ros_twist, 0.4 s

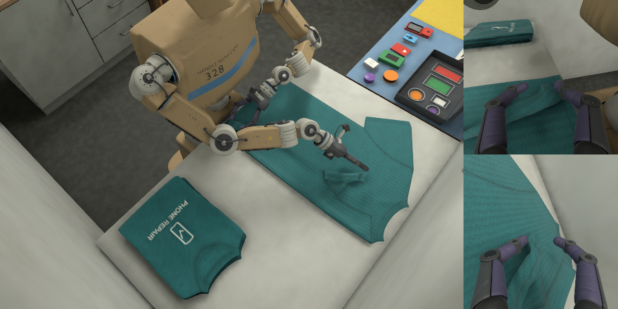R 645 57 63, 81 30 -51, 59 -42 69, 42, tips 0 -30 146, 0 29 146. L 200 -69 50, -16 -89 -42, -98 18 0, 42, tips 0 30 146, 0 -29 147. Base. Camera 746 -611 1163, -37 33 -87, 74 66 -6

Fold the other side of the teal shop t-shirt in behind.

right_twist: {linear: {x: -0.030, y: 0.050, z: 0.066}, angular: {x: 0.20, y: 0.12, z: -0.11}}
right_gripper: {position: 0.042}
right_thumb: {thumb_x: 0.000, thumb_y: 0.000, thumb_z: 0.000}
right_index: {index_x: 0.000, index_y: 0.000, index_z: 0.000}
left_twist: {linear: {x: 0.012, y: 0.036, z: 0.071}, angular: {x: -0.01, y: 0.00, z: 0.00}}
left_gripper: {position: 0.042}
left_thumb: {thumb_x: 0.000, thumb_y: 0.000, thumb_z: 0.000}
left_index: {index_x: 0.000, index_y: 0.000, index_z: 0.000}
cmd_vel: {linear: {x: 0.000, y: 0.000}, angular: {z: 0.000}}
